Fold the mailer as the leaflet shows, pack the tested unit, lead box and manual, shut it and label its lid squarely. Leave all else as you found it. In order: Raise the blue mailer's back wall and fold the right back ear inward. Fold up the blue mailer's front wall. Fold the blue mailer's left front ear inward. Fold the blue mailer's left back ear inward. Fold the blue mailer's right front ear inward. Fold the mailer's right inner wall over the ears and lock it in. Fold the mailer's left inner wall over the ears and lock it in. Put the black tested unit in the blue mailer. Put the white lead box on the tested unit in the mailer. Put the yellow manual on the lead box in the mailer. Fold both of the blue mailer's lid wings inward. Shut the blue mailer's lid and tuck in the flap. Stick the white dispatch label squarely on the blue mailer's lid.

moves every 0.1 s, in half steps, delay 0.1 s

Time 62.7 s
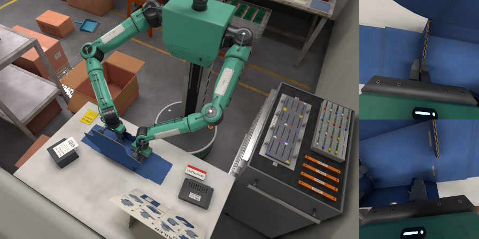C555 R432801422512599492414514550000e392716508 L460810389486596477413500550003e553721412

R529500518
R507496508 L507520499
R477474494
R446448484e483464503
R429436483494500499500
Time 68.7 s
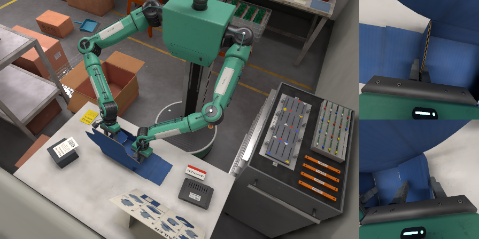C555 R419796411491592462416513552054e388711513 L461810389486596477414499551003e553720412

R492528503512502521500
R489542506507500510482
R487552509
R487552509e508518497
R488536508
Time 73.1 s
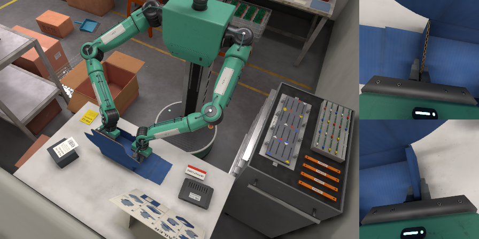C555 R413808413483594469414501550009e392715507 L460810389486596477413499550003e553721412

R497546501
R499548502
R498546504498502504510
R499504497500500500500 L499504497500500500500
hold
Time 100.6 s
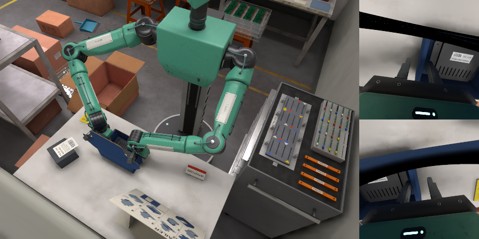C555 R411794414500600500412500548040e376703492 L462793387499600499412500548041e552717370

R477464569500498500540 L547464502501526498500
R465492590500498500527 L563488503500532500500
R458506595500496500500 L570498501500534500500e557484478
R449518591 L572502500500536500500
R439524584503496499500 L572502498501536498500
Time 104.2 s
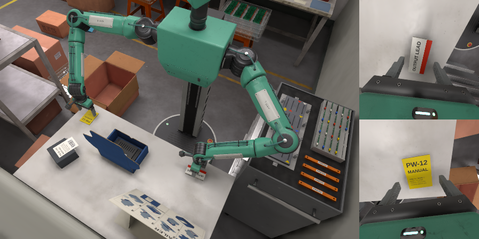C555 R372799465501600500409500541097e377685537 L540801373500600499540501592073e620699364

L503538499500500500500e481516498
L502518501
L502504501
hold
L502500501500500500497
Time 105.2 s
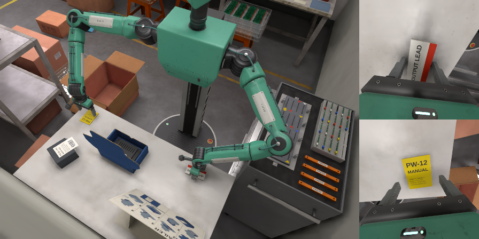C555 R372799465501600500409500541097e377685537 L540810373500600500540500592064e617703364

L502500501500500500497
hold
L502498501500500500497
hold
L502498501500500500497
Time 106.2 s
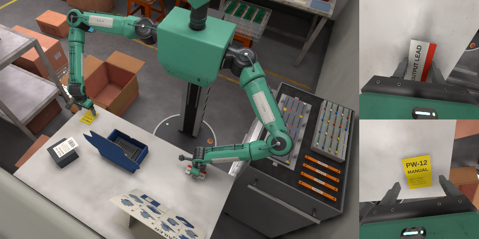C555 R372799465501600500409500541097e377685537 L540810373500600500540500592052e617703364

L500422500500500500497
L502436501500500500497
L503474503500500500497
L502496501500500500497
L500500500500500500497
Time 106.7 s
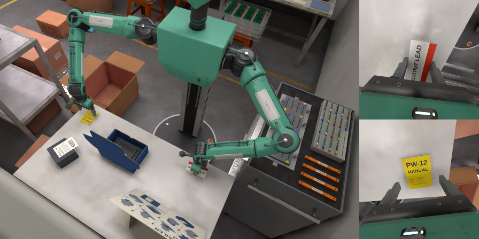C555 R372799465501600500409500541097e377685537 L540798373500600500540500592052e621698364

L502500501500500500497
L504500502500500500497
L504500502500500500497
L504500500500500500497
L504500500500500500497
L502500501499500502497
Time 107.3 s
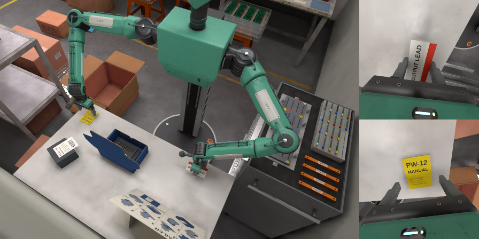C555 R372799465501600500409500541097e377685537 L540799373500600500540500592052e621698364

L501498503499500502497
L502498501500500500497
L481488507500500500497
L444468516500502500497e449494481
L416454525500502500497e426492475
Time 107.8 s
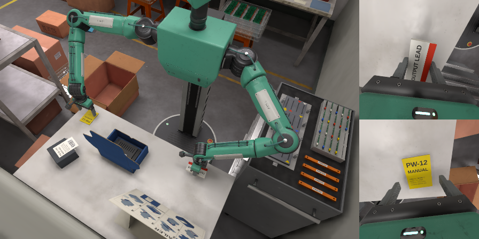C555 R372799465501600500409500541097e377685537 L540799373500600500540500592052e620698364

L406450527500502500497e414492476
L406452527500504500497e413494479
L406456527500504500497e411496483
L405464529e407500488
L404474531499502502500e401502494
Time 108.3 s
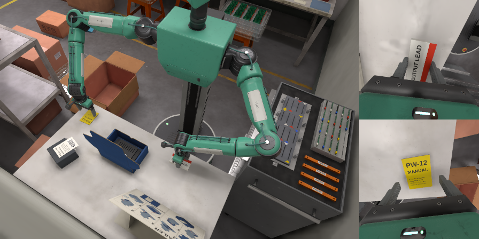C555 R372800465501600500409501541097e377685537 L517787379500600500542500591052e598696358

L402484530
L400492531501504503500
L399496533
L399498533500502500500
L400496531500502500500e392506525
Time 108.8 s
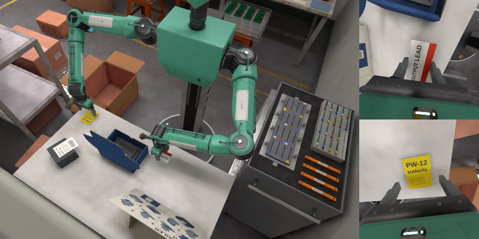C555 R372799465501600500409500541097e377685537 L490783387500600500545500590052e572699359

L399496533499504502500
L400496531
L399498533499502502500
L400496531499502502500
L402496532499504502500
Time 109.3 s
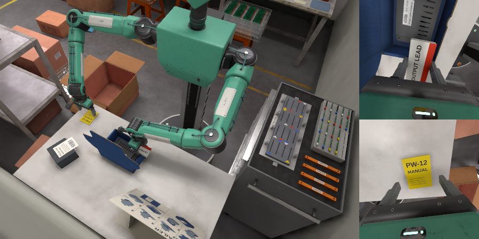C555 R372799465501600500409500541097e377685537 L460783396500600500547500588052e545701367

L410508529e414512557
L430528523e428518555
L458556514e451534548
L484582506500502500497e472548542
L500582500500502500497e487546534
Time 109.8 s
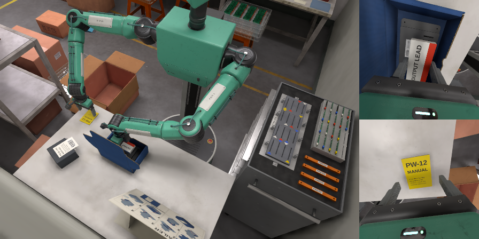C555 R372799465501600500409501541097e377685537 L439787403500600500548500588052e525706381

L505556498499500502500
L504526500
hold
L504502502500500500512
hold
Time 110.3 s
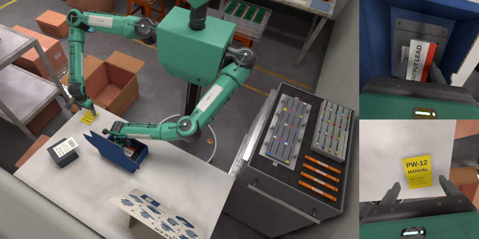C555 R372799465501600500409500541097e377685537 L438801403500600500549500587052e524713386

hold
hold
hold
hold
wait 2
L501496498
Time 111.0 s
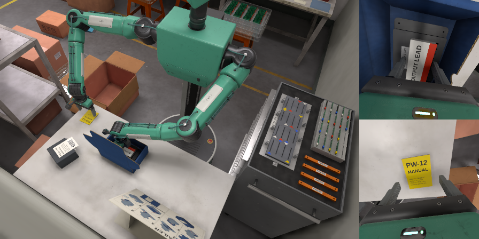C555 R372799465501600500409500541097e377685537 L438802403500600500549500587064e524714386

hold
L502496501
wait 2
L502454501
L504414502
L508406497500496504500e513450466
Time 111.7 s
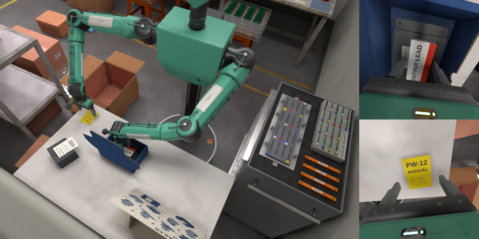C555 R372799465501600500409501541097e377685537 L438799403500600500548500587064e524712385

L515426496501492507495
L522450486500484513500
L528474482500478520500
L533484480500474524500
L533484480500474524500
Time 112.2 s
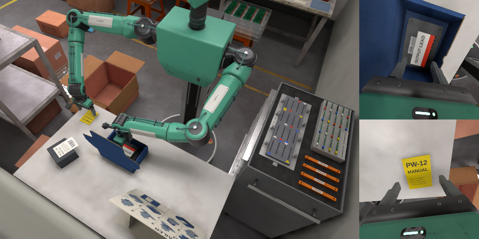C555 R372799465501600500409501541097e377685537 L442782400490600499538504592059e534703374

L533484480501474522500
L533486480501474522500
L534486478502474525500
L534484478502474525500e567508478
L535484477500474524500
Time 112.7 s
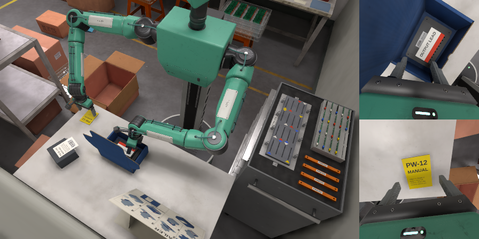C555 R372799465501600500409501541097e377685537 L450778394469595495513509599059e552705365

L534484478500474524500
L534484478500474524500
R502504501 L534482478501474522500
R502534496499502502500 L535482477501474522500
R501562494499502502494 L535484477500474524500
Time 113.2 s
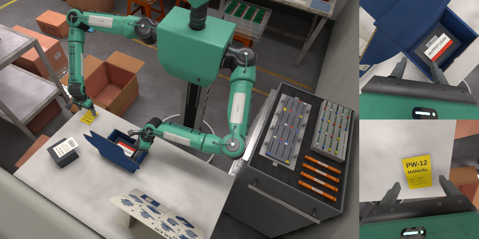C555 R372800465501600500409500541097e376685537 L459774388452586486487509599059e571710362

R501560494e492530459 L535484477500474524500
R501538498 L537484477500476524500
R502514501 L538482476500474524500
L536484479499476522500e553526514
L521490488500486513500
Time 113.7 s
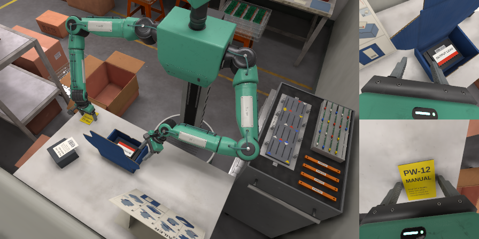C555 R372811464501600499409501542091e375690530 L467770382440576475465503594059e588718364

hold
L501498498499498502500
hold
hold
R503500503 L502498501
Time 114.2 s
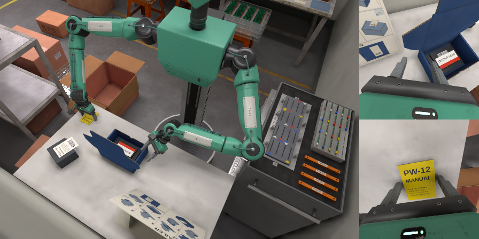C555 R372811464501600499409501542091e375690530 L470768379436570469456500590059e593720366

R503498503501500503497
hold
R501498503502500501497
hold
R501498503501500503497
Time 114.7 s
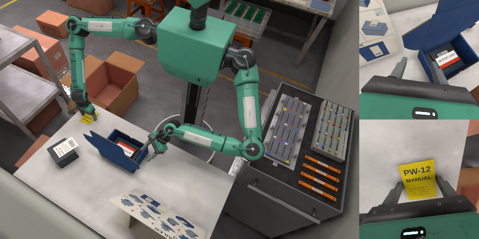C555 R372811464501600500409501543085e375690530 L470768379436570468456500590059e593720366

hold
R501498503500500500497
R501498503500500500500
R502498501500500500497
hold
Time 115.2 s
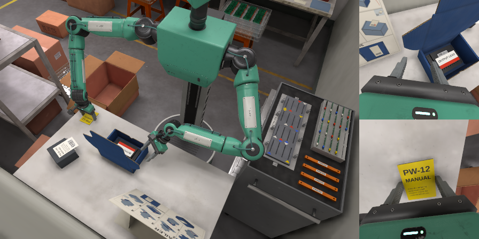C555 R372811464500600500410500543080e375690530 L470768379436570468456500590059e593720366

R502498501499500502497
hold
R502498501500500500497
R502498501
R502498501500500500497
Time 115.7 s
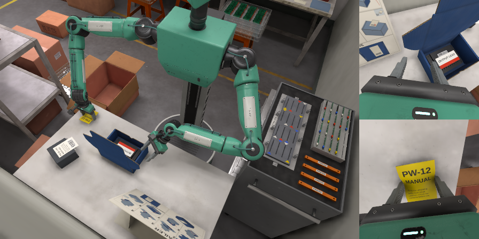C555 R372811464500600500410500543073e375690530 L470768379436570468456500590059e593720366

hold
R502498501502500501497
hold
R502490501
R502452501
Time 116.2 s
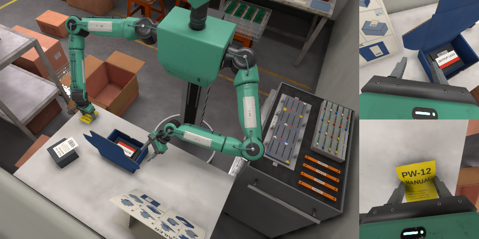C555 R372811464500600501410500543069e375690530 L470768379436570468456500590059e593720366

R502418501
R504434502
R504474502
R503496499
hold
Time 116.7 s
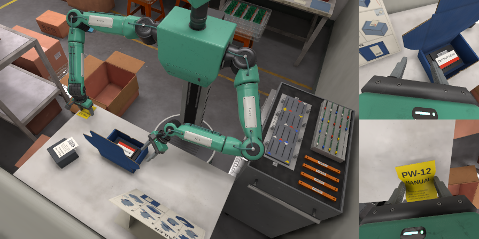C555 R372799464500600500409500542069e376685536 L470768379436570468456500590059e593720366

hold
hold
R529474476 L546498495
R554452450497502501500 L582498489
R569442437 L568498492
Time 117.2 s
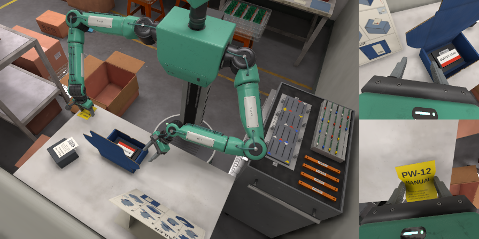C555 R375796460500600500410500543069e376685536 L476768378437571468456500590059e596720366

R568446439500502500500
R564454437500502500500 L501500503
R563464434500502500500
R570472433500502500500e489518433
R574480431500502500500
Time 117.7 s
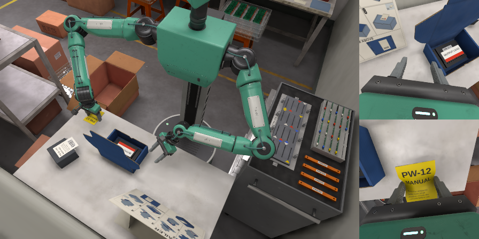C555 R393784444500600500410500544069e374688527 L481768378436570468456500590059e604719367

R575488429500502500500
R577496430500502500500
R575500429
R574500431498502499500
R575498429e513526405
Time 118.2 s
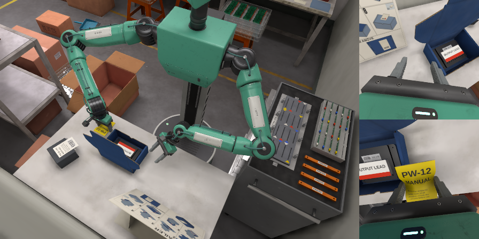C555 R412783425500600500411500546069e373696506 L481768378436570468456500590059e604719367

R575496429500502500500
R575496429500502500500
R574500431
R567510436499502502500
R555524448
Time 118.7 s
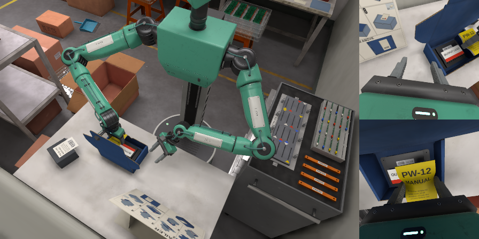C555 R432783405500600500412500548069e379703481 L481768378436570468456500590059e604719367

R531552470e527530455
R512574492498500499500e521532479
R501564503
R501538503
R500512500
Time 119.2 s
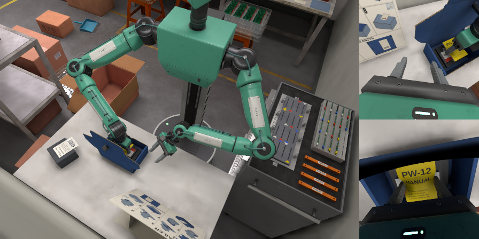C555 R437797400500600500412500548069e385711471 L481768378436570468456500590059e604719367

R501502503500500500521
hold
R499502502
hold
hold
hold
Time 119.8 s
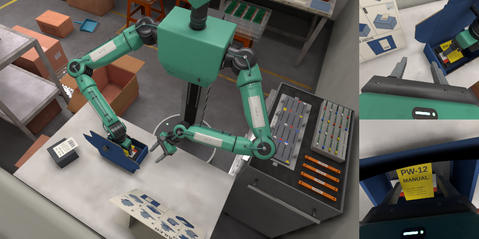C555 R438798400501600500412501548090e385712471 L481768378436570468456500590059e604719367

hold
hold
L500500500
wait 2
L501498503
hold
R499496502 L494498504e487494494
R499460502 L459498508
R497422501499500502500 L426498512
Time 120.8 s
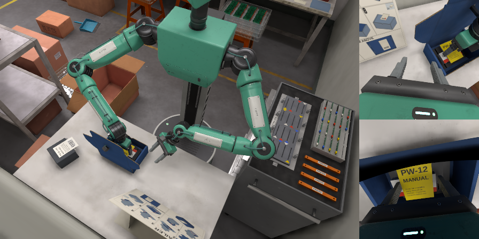C555 R438798400501600500412501548090e385712471 L481768378436570468456500590059e603719366

R488420508492496503500 L440498512
R476442513485490504470
R467464518480484504500 L501496503500500500500
R462478520476482504500e475476563
R457486522473480505500e475474572
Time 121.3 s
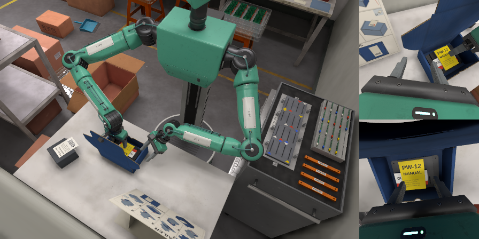C555 R434783401499600492410502544069e379704479 L470769379437571469456500590059e592721366

R455486521472478507500 L502500501
R457484522473478505500
R459484523473480505500
R459484521473480505500
R459484521473480505500
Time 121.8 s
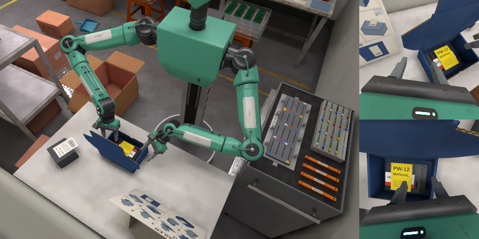C555 R422779407498595468403506525060e374698501 L470768379437571469456500590059e592721366

R459484521472480504500
R460484524472480504500
R460482524472480507500
R460482524472478507500
R461482522473478505500
